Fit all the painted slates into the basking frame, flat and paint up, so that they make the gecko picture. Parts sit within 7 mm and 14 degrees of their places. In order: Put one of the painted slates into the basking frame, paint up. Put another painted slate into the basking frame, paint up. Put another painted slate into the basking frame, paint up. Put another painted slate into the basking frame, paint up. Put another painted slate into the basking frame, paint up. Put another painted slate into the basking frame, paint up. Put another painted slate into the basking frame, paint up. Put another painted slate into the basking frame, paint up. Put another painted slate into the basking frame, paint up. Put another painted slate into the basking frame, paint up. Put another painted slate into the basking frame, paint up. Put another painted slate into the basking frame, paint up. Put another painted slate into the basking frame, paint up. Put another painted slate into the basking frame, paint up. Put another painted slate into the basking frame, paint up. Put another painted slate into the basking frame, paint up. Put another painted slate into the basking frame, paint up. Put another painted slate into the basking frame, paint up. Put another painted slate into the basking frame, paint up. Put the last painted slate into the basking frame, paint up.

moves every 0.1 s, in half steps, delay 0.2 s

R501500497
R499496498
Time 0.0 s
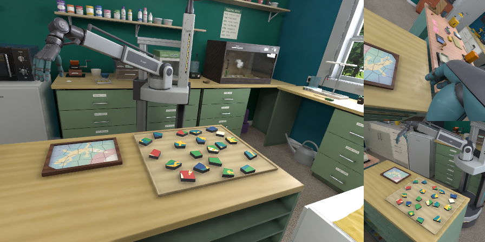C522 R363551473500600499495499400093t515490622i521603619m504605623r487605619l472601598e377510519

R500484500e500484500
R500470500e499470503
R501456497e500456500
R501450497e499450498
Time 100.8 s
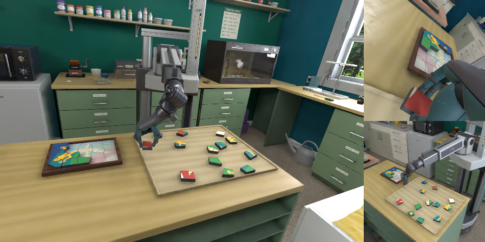C522 R472604433500600500402500482035t515519622i524569623m507569623r492528565l483531557e496550465

R467500488499460498500
R466500487499462498500
R466500487498462501500
R467500488498460501500
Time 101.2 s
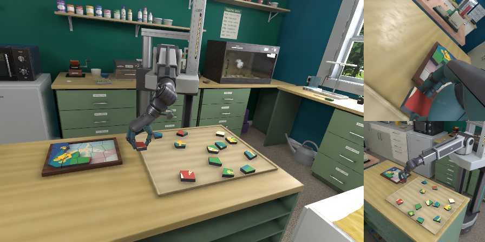C522 R465604431501600501411501455035t515519622i524569623m507569623r492529564l483531557e487550470

R465500489500460500500
R467500488499460498500
R466500487499460498500
R466500487500462500500
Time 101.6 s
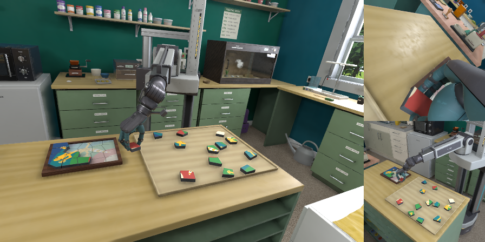C522 R458604428500600501427500432035t515519622i524569623m507569623r492529564l483531557e477550474

R466500487500462500500
R468500487500460500500
R467500488499460498500
R467500488499460498500
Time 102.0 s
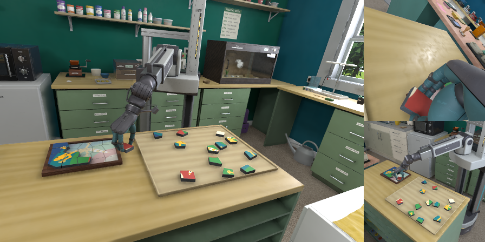C522 R451604426500600501449501414035t515519622i524569623m507569623r492529564l483531557e466550476

R466500487500460500500
R466500487500460500500
R466500487500460500500
R467500488500460500500
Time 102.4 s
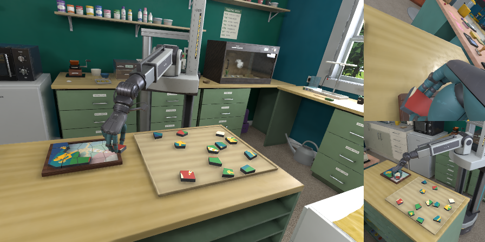C522 R444604423500600500476500403035t515519622i524569623m507569623r492529564l483531557e454550475

R467500488500460500500
R467500488500460500500
R468500487499460498500
R468500487495462498500
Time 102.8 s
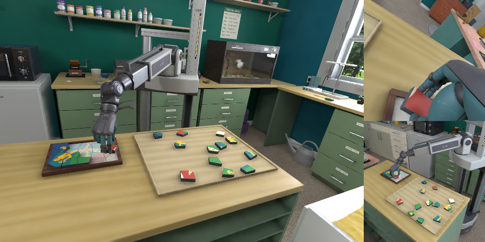C522 R437604421500600500504500400035t515519622i524569623m507569623r492529564l483531557e442550472

R467500488489464497500m499493497r499500498
R470506491486466496500
R474514494486470496500
R484520495491480496500
